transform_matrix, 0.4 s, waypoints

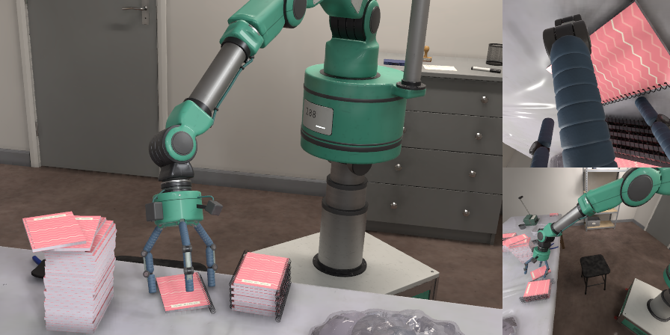R 933 530 21, 16 46 -88, -29 -82 -48, 128. Camera 1486 1544 718, -54 -77 -35, -83 56 3
matrix: 0.943 -0.294 0.159 0.933 -0.334 -0.825 0.456 0.530 -0.003 -0.483 -0.876 0.021; gripper: 0.128

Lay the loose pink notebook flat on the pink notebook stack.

matrix: 0.943 -0.294 0.158 0.932 -0.334 -0.825 0.455 0.530 -0.003 -0.482 -0.876 0.018; gripper: 0.106
